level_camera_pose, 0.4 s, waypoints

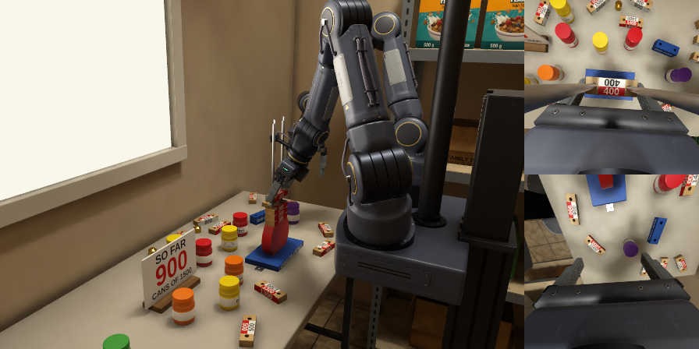R 149 405 1350, 0 100 0, -85 0 52, 107. L 52 425 1177, -40 89 21, 47 0 88, 89. Base. Camera 626, 0 30 95, 100 -1 0
R537601588500600500415500552107 L513606544460589521547500588089 B500500500

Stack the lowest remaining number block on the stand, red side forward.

L513611544460589521547500588107
